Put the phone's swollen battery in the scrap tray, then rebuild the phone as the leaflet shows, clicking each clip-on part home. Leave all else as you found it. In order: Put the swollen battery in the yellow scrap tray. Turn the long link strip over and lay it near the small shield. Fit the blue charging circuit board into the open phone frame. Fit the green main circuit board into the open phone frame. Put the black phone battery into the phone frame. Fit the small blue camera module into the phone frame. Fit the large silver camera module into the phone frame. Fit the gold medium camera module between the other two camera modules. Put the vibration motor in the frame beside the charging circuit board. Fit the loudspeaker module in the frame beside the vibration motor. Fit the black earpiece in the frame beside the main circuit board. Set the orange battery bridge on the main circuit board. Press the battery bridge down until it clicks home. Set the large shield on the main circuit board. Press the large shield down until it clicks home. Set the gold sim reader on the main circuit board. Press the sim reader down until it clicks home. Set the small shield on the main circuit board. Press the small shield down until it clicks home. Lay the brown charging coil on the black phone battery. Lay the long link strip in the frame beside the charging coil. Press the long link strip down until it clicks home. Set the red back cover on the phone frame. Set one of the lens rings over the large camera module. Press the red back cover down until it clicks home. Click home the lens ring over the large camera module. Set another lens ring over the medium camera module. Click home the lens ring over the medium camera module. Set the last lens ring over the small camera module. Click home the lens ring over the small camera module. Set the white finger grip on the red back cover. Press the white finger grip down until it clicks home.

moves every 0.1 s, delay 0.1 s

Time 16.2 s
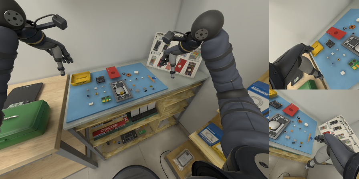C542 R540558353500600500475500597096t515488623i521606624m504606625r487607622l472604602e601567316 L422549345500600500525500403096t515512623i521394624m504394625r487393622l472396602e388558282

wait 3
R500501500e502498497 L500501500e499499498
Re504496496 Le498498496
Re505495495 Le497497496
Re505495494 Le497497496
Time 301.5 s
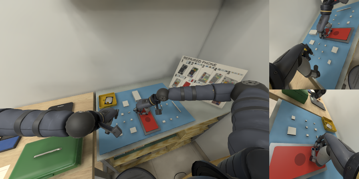C542 R511634337497600497402498520004t518533606i518560608m507543573r490540564l479539558e607559312 L473609306500600500472500404028t516483607i516423607m506457574r490460566l479461560e384558278

R500498499502500501500t500503500i501495500
Ri501495500
R500502500i501495500
R500503500t500502500i500496500
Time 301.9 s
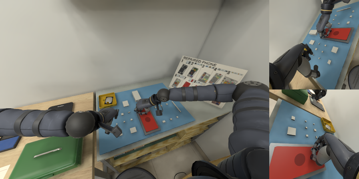C542 R511633337496600500402496520000t518537606i519555608m507544574r490540566l479539560e608559312 L473609306500600500472500404028t516483607i516423607m506457574r490460566l479461560e384558278

R500503500t500503500
R500503500t500504500
R500505500t500505500
R500508500t500500499
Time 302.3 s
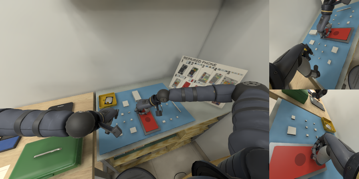C542 R511635337496600500402496520000t517539607i519552608m507544574r490540566l479539560e608559312 L473609306500600500472500404028t516483607i516423607m506457574r490460566l479461560e384558278

R501511500t501502498i501497498m500500498r500500499l500500498
R501514500500500499500m500500497r500500497
R501514500m500500497l500500497
Rm500500497r500500497
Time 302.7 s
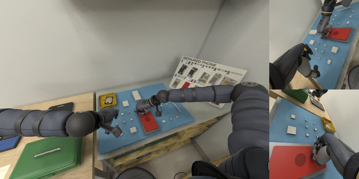C542 R510636338495600501402495520000t518539604i520551605m507544573r490540565l479539558e607560313 L473609306500600500472500404028t516483607i516423607m506457574r490460566l479461560e384558278

R502508499m500500497r500500497l501501498
R502503499i500498501
R502497499t500500502i499501502m499500500r500500499l501500499
R502491499t500497502i499506502m499500503r500500502l500500502
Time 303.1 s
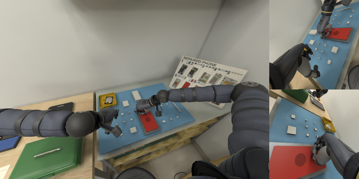C542 R511635337496600500402496520000t518539605i520551606m507544569r490540561l479540556e608560312 L473609306500600500472500404028t516483607i516423607m506457574r490460566l479461560e384558278

R501485501t500494501i499509501m500500502
R501483503i499508500m500500502l500500502
R500484505i499505500m500500502r500500502l500500502e501491500
R500487506r500500502e501492500
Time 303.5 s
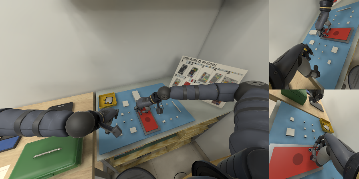C542 R511629338496600500402496520002t518534606i519559607m506544572r490540563l479540558e609558311 L473609306500600500472500404028t516483607i516423607m506457574r490460566l479461560e384557278

R501491505m500500502r500500502e500496500
R501495503l500499501e500497500
Rr500500501
hold
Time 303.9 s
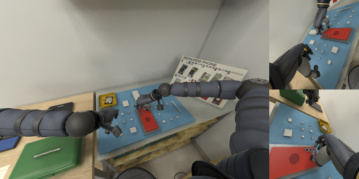C542 R511626340496600500402496520004t518533606i518561608m506543574r490540565l478539559e609556311 L473609306500600500472500404028t516483607i516423607m506457574r490460566l479461560e384558278

hold
hold
R511497511500494500500t500496500i500504500
R524494523500487499500t499488500i498512500
R535495533500481499500e504512495
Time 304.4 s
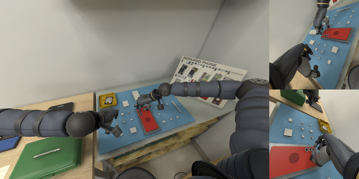C542 R513626341497600500402497517005t518532606i518561608m506544574r490540566l478539560e609555311 L473609306500600500472500404028t516483607i516423607m506457574r490460566l479461560e384558278

R540497539500478500500t499492500
R545500544499475500500i500503500
R547502547500473500500i500501500
R545505545500474500500
